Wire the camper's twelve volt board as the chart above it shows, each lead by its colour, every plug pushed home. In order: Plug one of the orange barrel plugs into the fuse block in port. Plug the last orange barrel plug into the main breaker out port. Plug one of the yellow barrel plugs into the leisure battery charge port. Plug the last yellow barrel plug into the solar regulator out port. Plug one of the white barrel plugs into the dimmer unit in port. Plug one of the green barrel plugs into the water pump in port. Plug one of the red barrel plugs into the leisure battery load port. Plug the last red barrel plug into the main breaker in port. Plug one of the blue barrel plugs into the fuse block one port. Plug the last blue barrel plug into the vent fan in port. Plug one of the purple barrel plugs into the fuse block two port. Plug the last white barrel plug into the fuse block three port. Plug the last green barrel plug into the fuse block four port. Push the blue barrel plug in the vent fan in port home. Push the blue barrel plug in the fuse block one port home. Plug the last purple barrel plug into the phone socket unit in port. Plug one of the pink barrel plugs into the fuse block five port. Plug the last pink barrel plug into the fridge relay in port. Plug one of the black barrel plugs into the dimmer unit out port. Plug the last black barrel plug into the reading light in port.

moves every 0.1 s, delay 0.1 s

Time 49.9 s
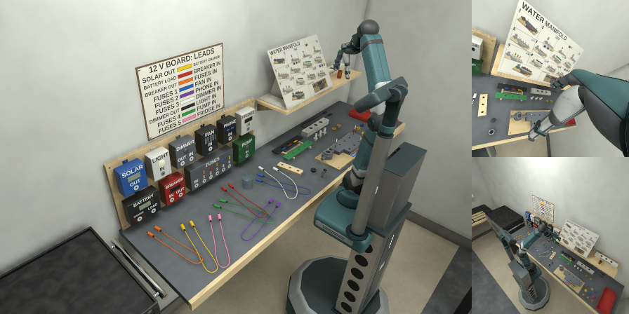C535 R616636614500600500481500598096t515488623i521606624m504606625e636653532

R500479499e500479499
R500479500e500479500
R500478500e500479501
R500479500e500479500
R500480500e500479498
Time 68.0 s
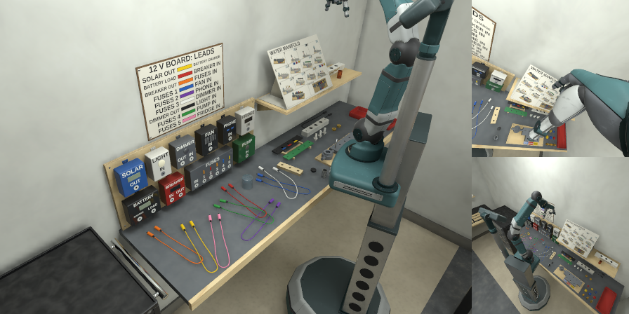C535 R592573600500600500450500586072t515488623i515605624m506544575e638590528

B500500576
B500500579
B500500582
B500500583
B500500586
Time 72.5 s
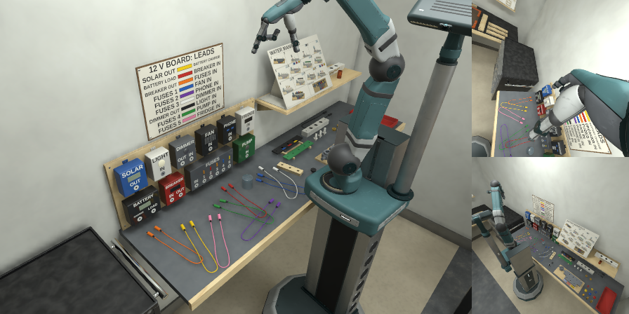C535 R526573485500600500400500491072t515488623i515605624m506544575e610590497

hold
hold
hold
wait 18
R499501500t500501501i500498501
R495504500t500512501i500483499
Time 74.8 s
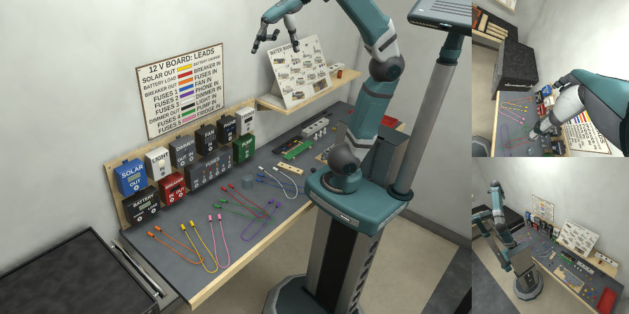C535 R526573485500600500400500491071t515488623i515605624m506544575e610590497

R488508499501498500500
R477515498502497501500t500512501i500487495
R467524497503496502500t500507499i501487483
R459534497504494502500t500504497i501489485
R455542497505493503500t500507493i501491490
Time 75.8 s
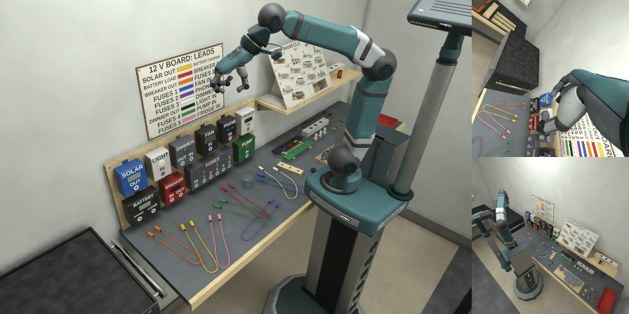C535 R490611483493599514404497471020t516520607i517567608m506544575e604589496

R459554497506493504500t500504499i500498499
R456552497505493503500t500503498i501493497m500500498
R455551496506493503500t501502500i500499500m501500500
R455551496506493504500t501503501i500501501
R455551496506493504500t500501500i500501500m500500501
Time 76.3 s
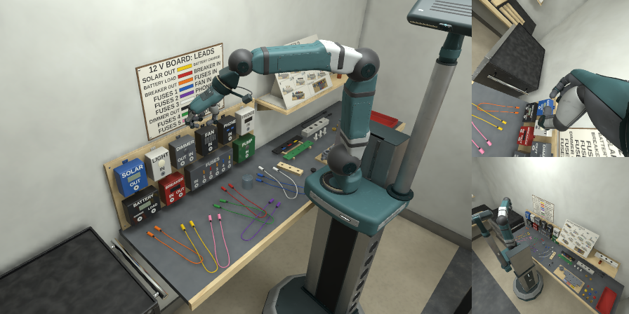C535 R465641482485596523410496457012t517527607i518564608m507543574e587588495

R455551496506493504500t500502500i500501500
R455551496506493504500
R455551496506493504500
R455550496506493504500
R455550496506493504500
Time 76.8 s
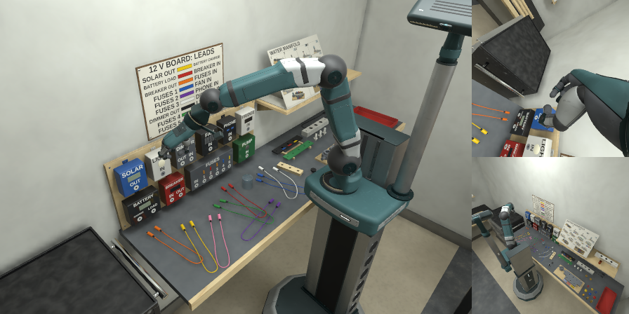C535 R443665480478593531415497447010t517529606i518565607m506543574e562594492

R455551496506493504500
R456553498506494504500
R458554501506494504500
R460554505507494504500
R463555509507494504500
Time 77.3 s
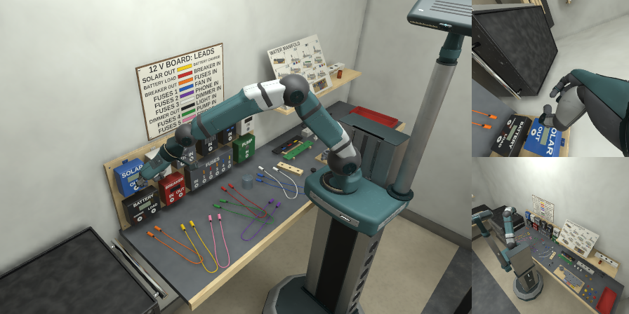C535 R418695481469587539423500437010t517529606i518565607m506543574e537609490

R466557513507495504500
R470557516507496504500
R476550517507496504500
R481542516506497503500
R488529512504498502500
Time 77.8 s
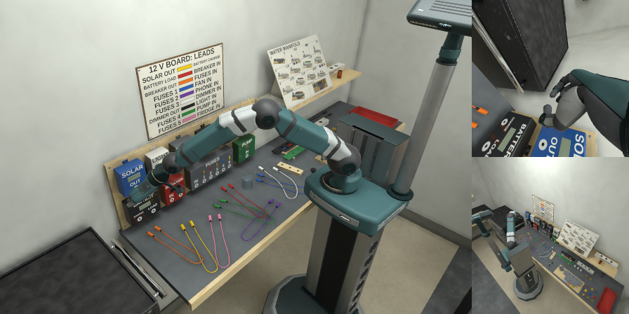C535 R406719489462580546427504432010t517529606i518565607m506543574e521629491

R493518507502499502500
R496507503
hold
hold
hold
R501505501
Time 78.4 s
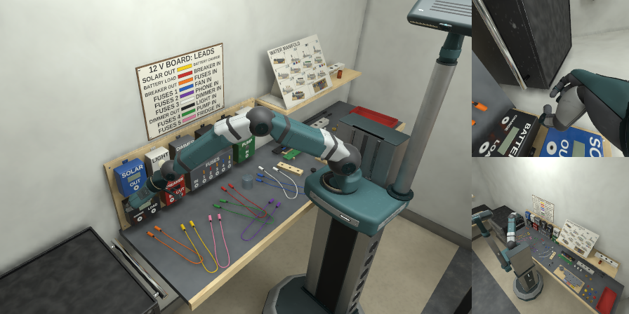C535 R403724491461579547427504432010t517529606i518565607m506543574e518633492

R502513503
R503525506501500500500
R504535508501501500500
R506547511
R507556513
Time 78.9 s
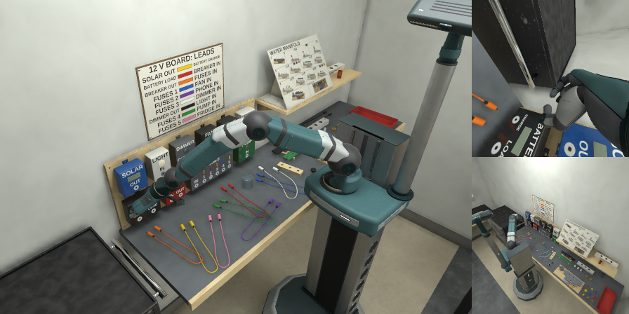C535 R406742495461579548426505433010t517529606i518565607m506543574e515640493

R508560514501501500500
R508558513501501501500
R507550511500501501500
R505541509500501500500
R503528507500501500500
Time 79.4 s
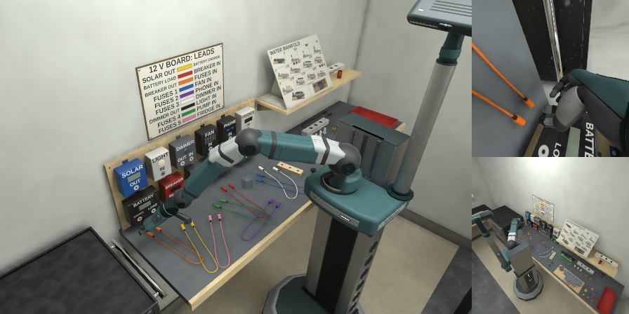C535 R409767501462578550425506434010t517529606i518565607m506543574e509658496

R503518504
R502508501
hold
R500500500
hold
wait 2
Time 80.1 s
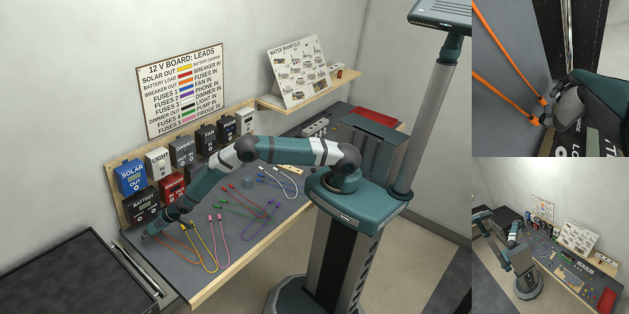C535 R410772502462578550424506435010t517529606i518565607m506543574e509662496

R499505499
R498511499
R497515500
R495514502
R494512504
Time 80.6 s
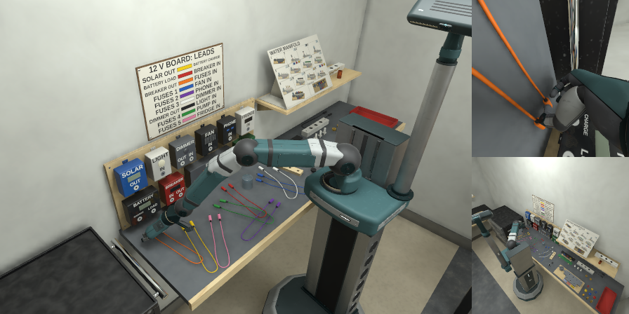C535 R408778502463578550424506435010t517529606i518565607m506543574e508668496

R494508504
R497505503500500500500
Rt501500500
Ri499502502
hold
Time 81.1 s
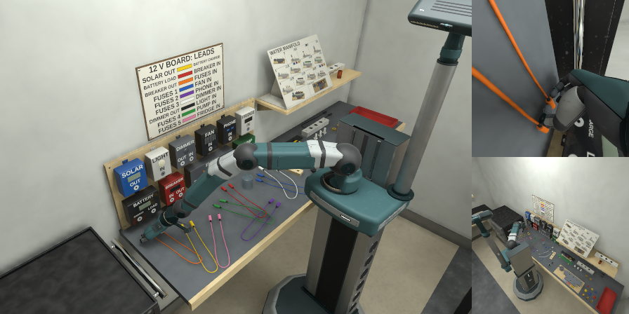C535 R407778503462578551424505435010t517529606i518564606m506543574e508671497

Rt501505500i500498502
Ri500497502
hold
Rt500503500i500496501
hold
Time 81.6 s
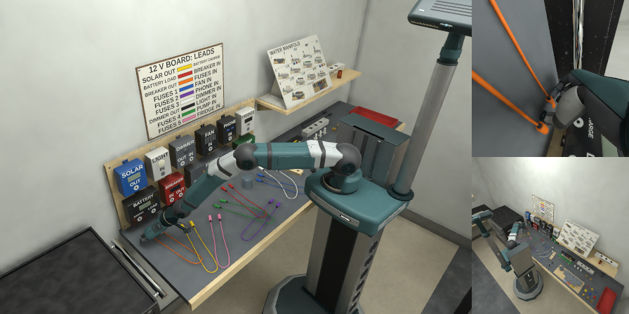C535 R406778503462578550424505435003t518534606i518561607m506543574e508671496

Rt500500499i500498500
Rt500506496i501493496m500500497
Rt501511493i502488493
R502504502t501512494i502487494m500500497
R502497502t502513494i503486493m500500497
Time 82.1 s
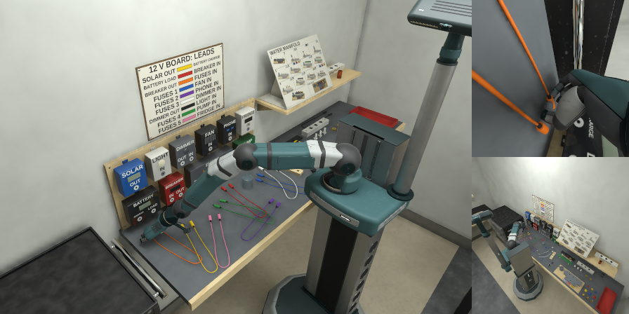C535 R406778503462578550424505435002t518535605i518560607m506543571e508671497

R501490502m500500497
R500484502500500500500t501512494i502487493m500500497
R500483501t500508497i501491496m500500497
R500489500t500505498i502494497m500500497
Rm500500497
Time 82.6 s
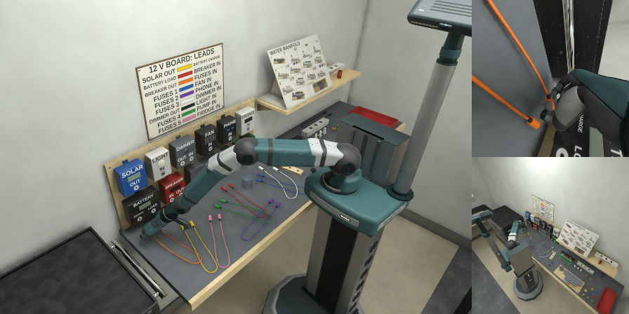C535 R407772503462578550424505435002t518535606i519559608m506544566e509665497

Rm500500497
Rt500506497i501493496m500501498
R501499500
R504494499501499501500
R509487497501498503500
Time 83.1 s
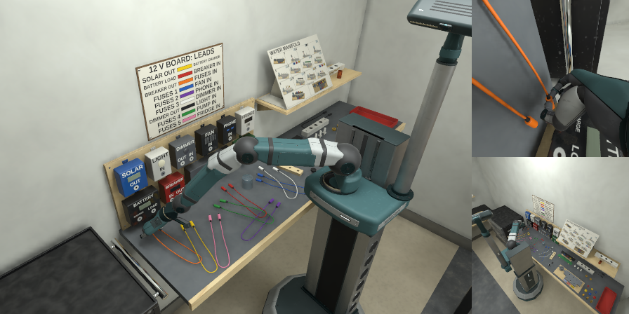C535 R408770503461577551425505434002t518535606i519559608m506544563e509663497

R518476493502497505500
R526466490504495507500
R533455487506493509500t500508497i501491495m500501499
R539449486506493511500t500509496i501489494
R541446486506493512500t501511495i502488493
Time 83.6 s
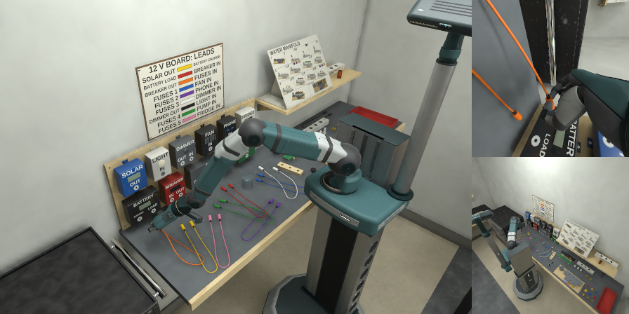C535 R423748496444565552431499427002t518535606i518559608m506545563e515639494

R541445485507493512500t501512494i503487493
R541446485507493512500t502514493i503486491
R541446486507493512500i500485490
R539445486508493513500
R537443487510493515500t502515492
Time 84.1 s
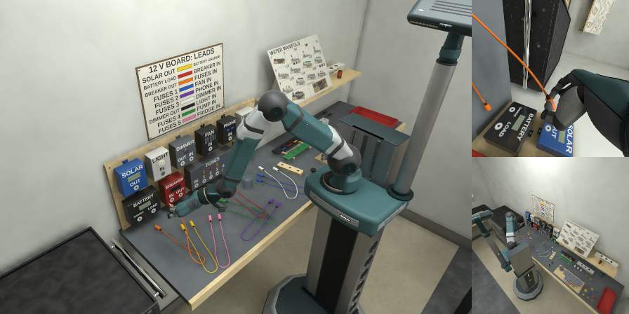C535 R444718488425542550443495418002t519535607i519559608m506545562e532615490

R532441489512493518500
R526440491514494522500
R518438494517495526500
R512437496520497530500
R506436498522501533500
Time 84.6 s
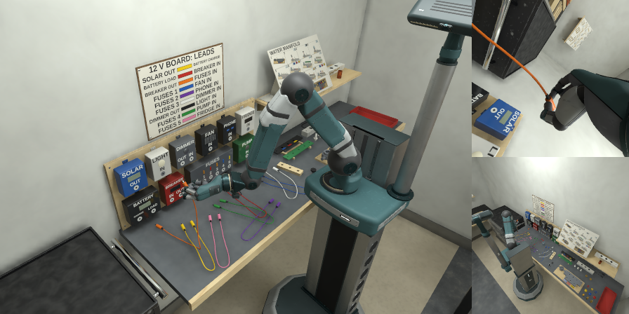C535 R455684484413490548452498412002t519535607i519559608m506545562e546603488

R502436499523504535500
R499440500522507534500
R499446500518509530500
R499456499511506519500
R500464499505503509500
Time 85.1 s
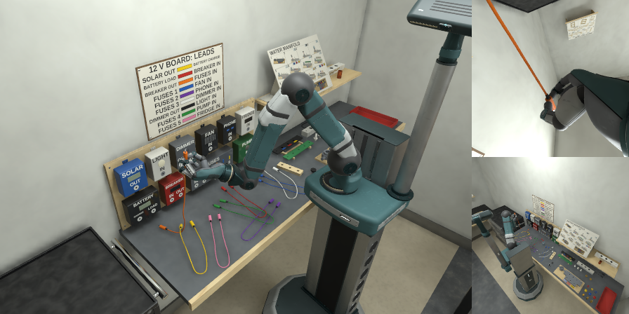C535 R455656483433441546444500417002t519535606i519558608m506545562e546603488

R500469500t501513493i502487492
R500471500t500508496i501491494
R499471500t500505498i500493496
R500469499
R500461500
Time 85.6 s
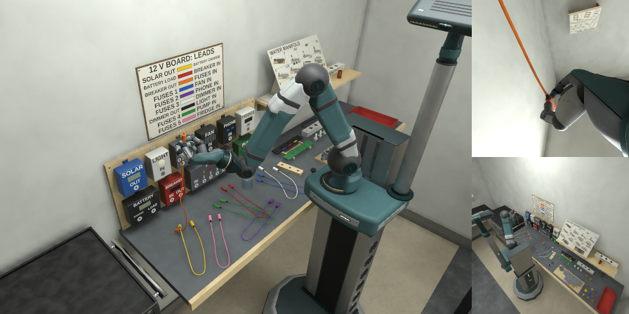C535 R455638483435439545443499418002t518535607i518558608m506545562e558596490

R500452500
R501445500t501507497
R501443500
R500445499t500506497
R500451499
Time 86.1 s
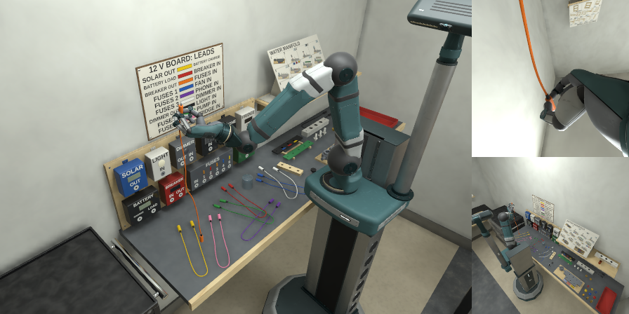C535 R455609483436438545443499418002t519534606i518558608m506545562e578589493

R500464499500500500500t500507497
R500478500t500506497
R499490500
hold
hold
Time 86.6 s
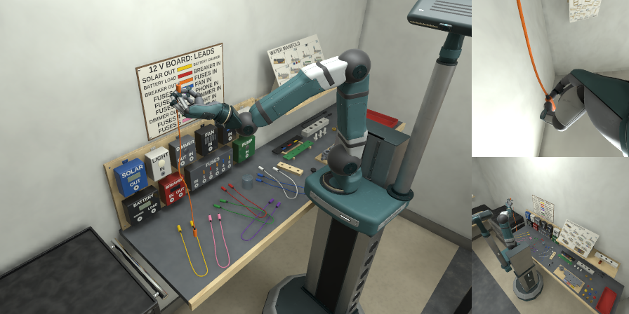C535 R455601483436438545443499418003t518534606i518558608m506545562e584588494

hold
hold
hold
hold
hold
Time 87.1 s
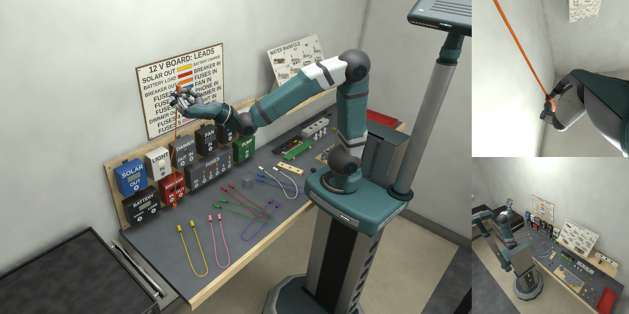C535 R455601483436438545443499418003t518534606i518558608m506545562e584588494

hold
hold
hold
hold
hold
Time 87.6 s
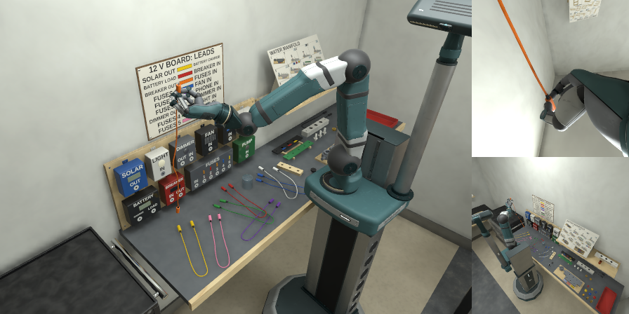C535 R455601483436438545443499418003t518534606i518558608m506545562e584588494

hold
hold
hold
hold
hold
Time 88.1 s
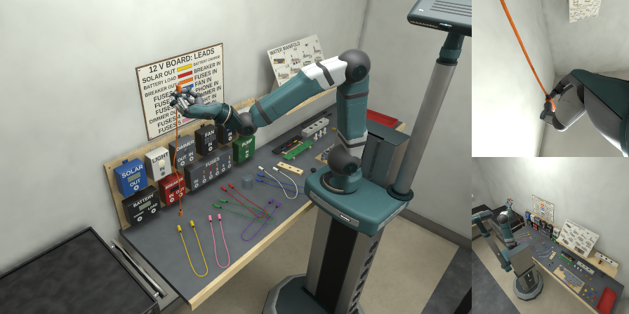C535 R455601483436438545443499418003t518534606i518558608m506545562e584588494

hold
hold
hold
hold
hold
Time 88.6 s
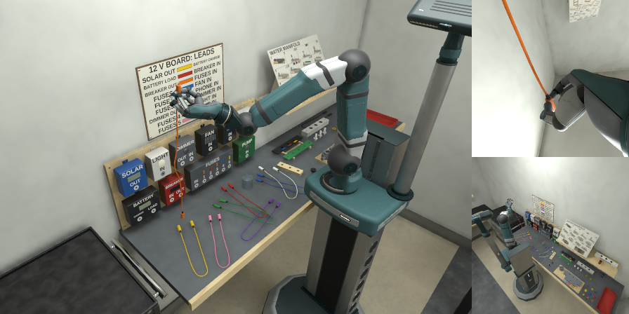C535 R455601483436438545443499418003t518534606i518558608m506545562e584588494

hold
hold
hold
hold
hold
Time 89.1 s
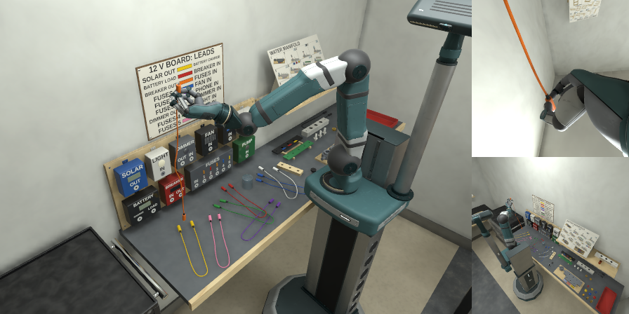C535 R455601483436438545443499418003t518534606i518558608m506545562e584588494

hold
hold
hold
hold
hold
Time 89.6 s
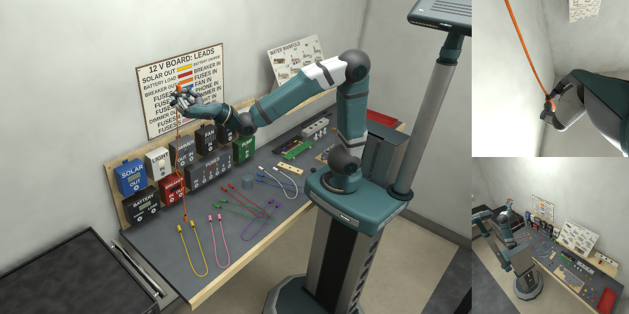C535 R455601483436438545443499418003t518534606i518558608m506545562e584588494

hold
hold
hold
hold
Rt500506498i502493495
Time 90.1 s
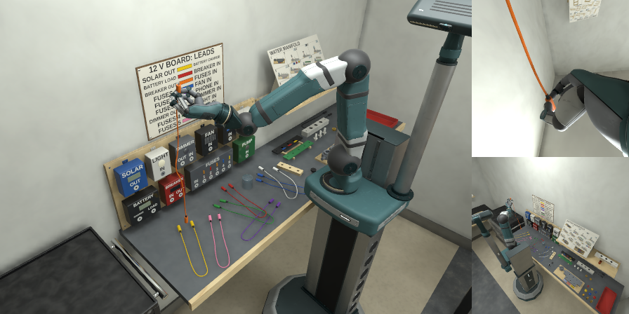C535 R455601483436438545443499418003t518534606i518558608m506545562e584588494

hold
hold
hold
hold
hold
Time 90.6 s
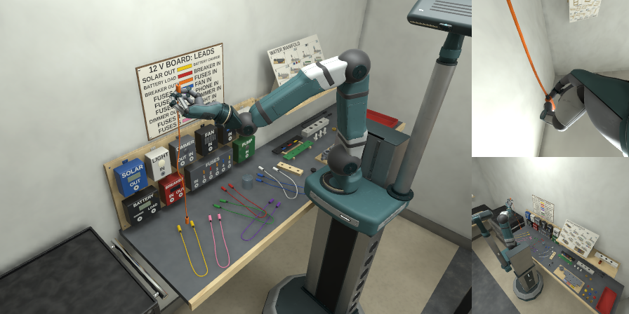C535 R455601483436438545443499418003t518534606i519558607m506545562e584588494

hold
hold
hold
hold
hold
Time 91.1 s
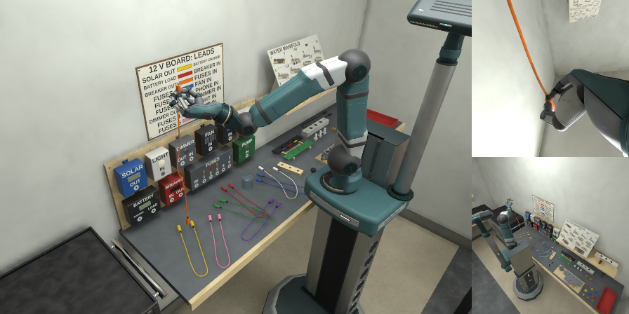C535 R455601483436438545443499418003t518534606i519558607m506545562e584588494

hold
hold
hold
hold
hold
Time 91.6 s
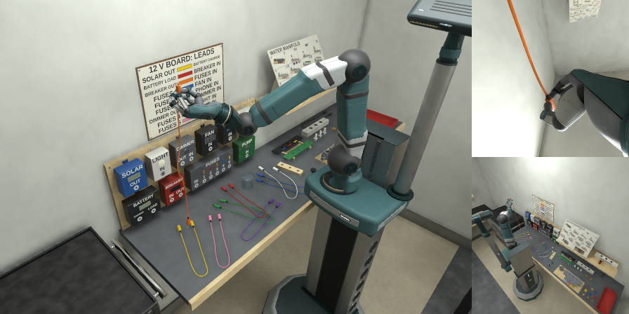C535 R455601483436438545443499418003t518534606i519558607m506545562e584588494

hold
hold
hold
hold
hold
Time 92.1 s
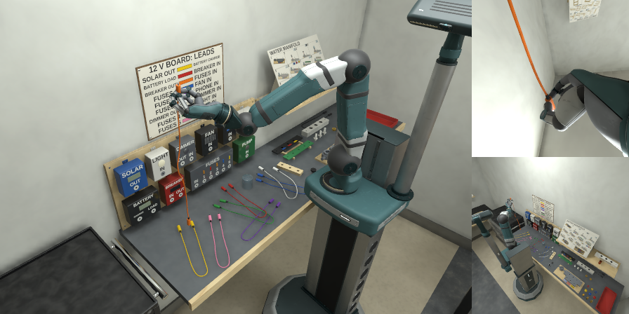C535 R455601483436438545443499418003t518534606i519558607m506545562e584588494

hold
hold
R498502499
R495506497500499499500
R490512495500499498500
R486516494499499497500
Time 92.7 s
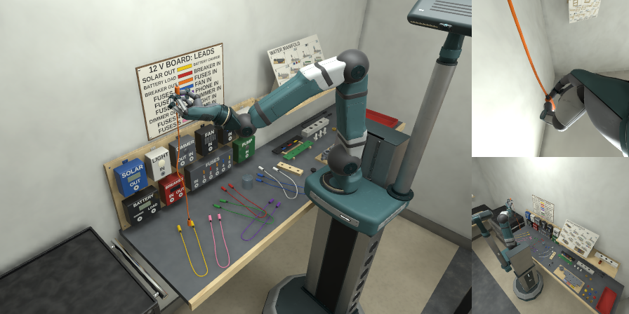C535 R452605482434440545444500417003t518534606i519558607m506545562e582589493

R484519494499498496500
R483520493499498496500
R484520493499498496500
R484519493499498496500
R483520493499498496500
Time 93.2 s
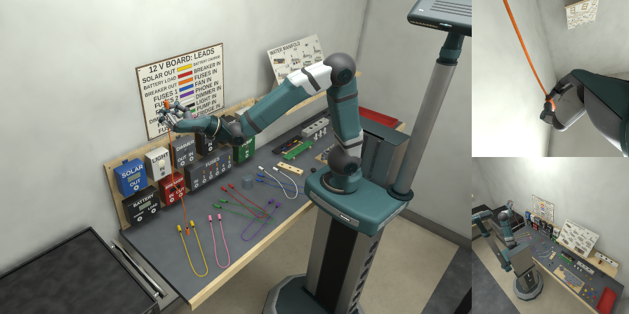C535 R443615478429446544446502416003t518534606i519558607m506545562e572591492

R483520493499498496500
R483520492500499496500
R484520493500499496500
R488524496499499496500
R492528500499499496500
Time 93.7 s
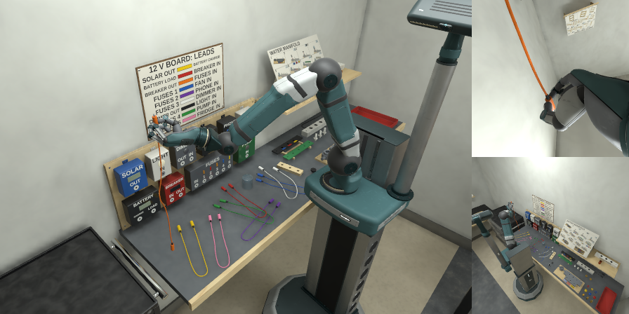C535 R435627476424451543448504415003t518534606i519558607m506545562e562594489

R502532508499501496500
R512535517500502496500
R523535526501504494500
R530533532501505492500t501507498i501492495
R535531536501506489500t501509497i501491494
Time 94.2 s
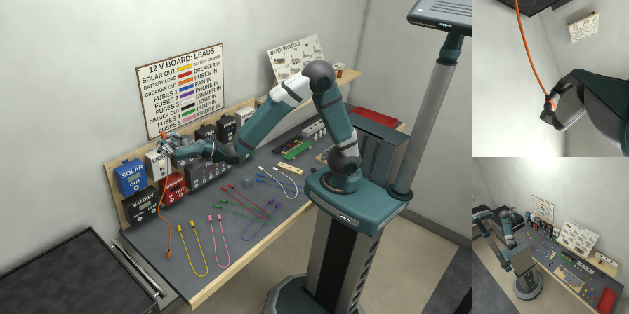C535 R445646487422460548444511418003t519534607i519558607m506545562e561594491

R537531539501507487500t501510496i501489493
R537534540500507484500t501512494i502488492
R535538539499508481500t501514493i503487491
R532543536498508477500t501515492i503486490
R529548533496508474500
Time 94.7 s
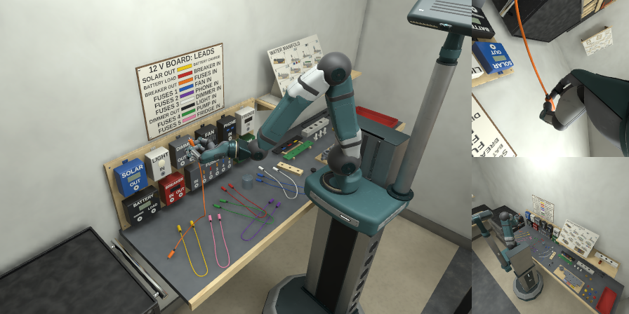C535 R463667506419487558441530425002t520534607i519558607m506545562e574590495

R526551532494508472500
R522553531493509472500
R513554532493510474500
R504556532492510477500
R495557533491511481500
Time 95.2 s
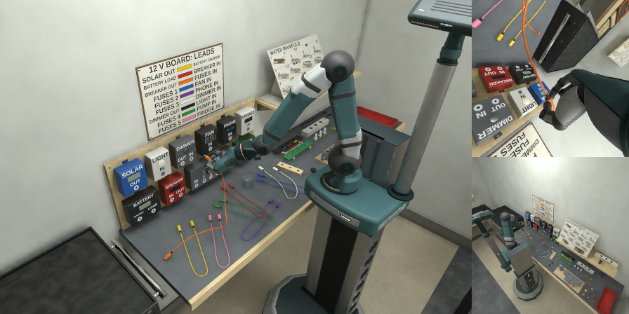C535 R471698522434530569447546429002t520534607i520558607m506545562e570591498

R491557533491511483500
R490557533492511484500
R489556532492511485500
R489557532491512485500
R489557532491512485500
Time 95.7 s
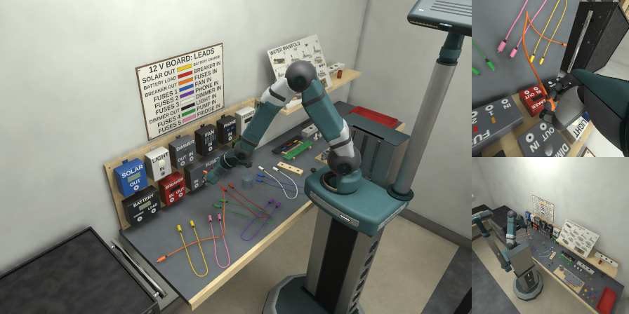C535 R467729540461556573446550433002t520534607i520558607m506545562e545604508

R489557532491512485500
R489557532491512486500
R489555531492511486500
R488550529493510487500
R487539526495508491500
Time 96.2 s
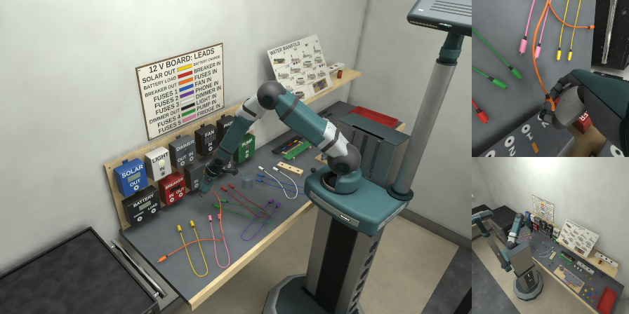C535 R463756555490572568446554435002t520534607i520558607m506545562e526628521

R485526523497506495500
R486514517498504498500
R490507511
R495502505t500513494i502487492
R498500501t499509496i501491494
